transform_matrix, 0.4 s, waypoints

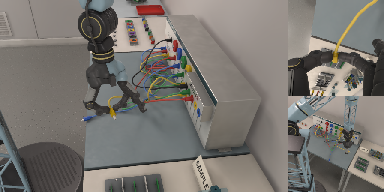R 287 -479 1036, 1 -14 -99, 99 -13 3, 9, tips 0 -18 157, 30 94 177, 0 14 160, -30 94 177. Camera 34 -1026 1566, 44 65 -62, 84 -54 3
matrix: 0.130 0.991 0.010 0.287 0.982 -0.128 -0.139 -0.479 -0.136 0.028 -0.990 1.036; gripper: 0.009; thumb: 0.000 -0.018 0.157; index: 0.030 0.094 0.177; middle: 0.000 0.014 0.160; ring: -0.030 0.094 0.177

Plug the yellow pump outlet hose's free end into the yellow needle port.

matrix: -0.272 0.942 0.197 0.328 0.958 0.284 -0.030 -0.491 -0.084 0.181 -0.980 1.052; gripper: 0.000; thumb: 0.000 0.003 0.143; index: 0.030 0.095 0.176; middle: 0.000 -0.021 0.132
